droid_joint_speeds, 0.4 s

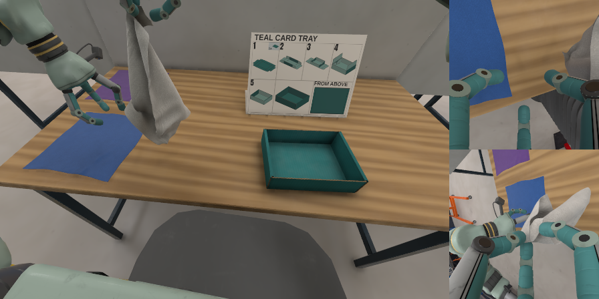R joints 129 -4 -86 64 -82 80 5, 472 226 1212, 24 58 -78, -60 -54 -59, 16, tips 0 -6 145, 26 15 146, -8 9 146. L joints 113 69 -95 96 -108 118 -79, 451 391 979, 5 -26 -97, 35 -90 26, 60, tips 0 38 147, 33 -19 147, -33 -19 146. Torso joints 245. Base. Head 9 49. Camera 102 15 1278, 65 10 -75, 15 -99 0

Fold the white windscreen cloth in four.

[-0.09, -0.04, 0.02, -0.07, 0.08, -0.02, 0.40, 0.99, 0.000, 0.000, 0.000, 0.000, 0.000, 0.000, 0.000, 0.000, 0.000, 0.00, 0.00, 0.00, 0.00, 0.00, 0.00, 0.00, 0.58, 0.000, 0.000, 0.000, 0.000, 0.000, 0.000, 0.000, 0.000, 0.000, 0.000, 0.000, 0.000, 0.000, 0.00, 0.00]
